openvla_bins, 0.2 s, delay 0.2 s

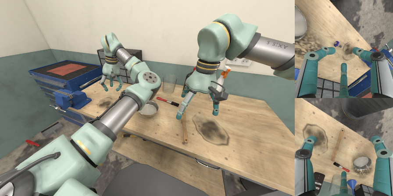R 179 35 392, 0 80 60, -92 -23 31, 142, tips 0 -82 147, 71 41 147, -71 41 147. L -213 -63 591, -19 81 56, -63 34 -70, 51, tips 0 34 146, 29 -17 146, -29 -17 146. Camera 1396, 0 -80 -60

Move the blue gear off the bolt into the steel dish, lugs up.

134 130 126 128 128 128 255 128 128 128 128 128 128 128 128 128 130 133 134 126 149 145 92 128 128 128 128 128 128 128 128 128
